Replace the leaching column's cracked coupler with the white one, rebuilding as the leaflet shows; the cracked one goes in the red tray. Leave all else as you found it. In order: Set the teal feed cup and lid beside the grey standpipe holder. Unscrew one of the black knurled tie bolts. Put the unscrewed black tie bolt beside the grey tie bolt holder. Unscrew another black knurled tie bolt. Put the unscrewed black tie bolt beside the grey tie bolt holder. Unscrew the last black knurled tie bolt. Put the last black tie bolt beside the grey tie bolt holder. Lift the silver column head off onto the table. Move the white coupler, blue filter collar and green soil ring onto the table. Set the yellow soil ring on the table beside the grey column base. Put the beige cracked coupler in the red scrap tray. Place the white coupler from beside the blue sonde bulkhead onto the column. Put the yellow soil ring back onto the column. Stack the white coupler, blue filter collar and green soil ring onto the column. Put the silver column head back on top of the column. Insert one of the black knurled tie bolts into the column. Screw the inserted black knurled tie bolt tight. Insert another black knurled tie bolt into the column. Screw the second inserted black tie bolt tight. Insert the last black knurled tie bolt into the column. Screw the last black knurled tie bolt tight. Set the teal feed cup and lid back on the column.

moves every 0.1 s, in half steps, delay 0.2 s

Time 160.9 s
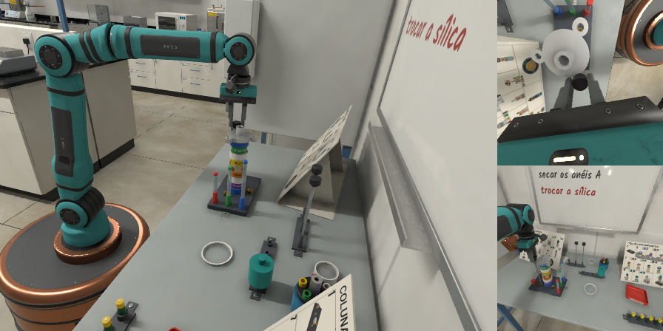C529 R494589474500600500400500493027

R497498501500370500500
R497498501500382500500
R497498500500420500500
R497498499500462500500
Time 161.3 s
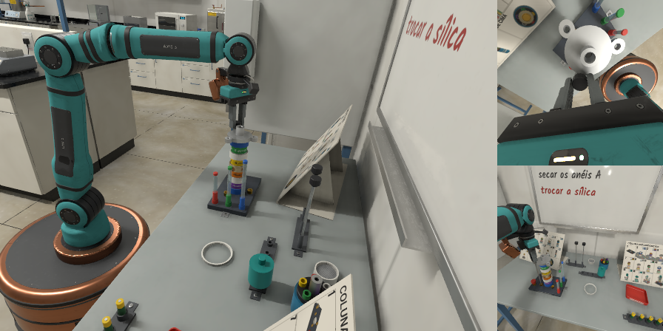C529 R494589474500600500436500423027

hold
hold
R498498501500500500510
hold
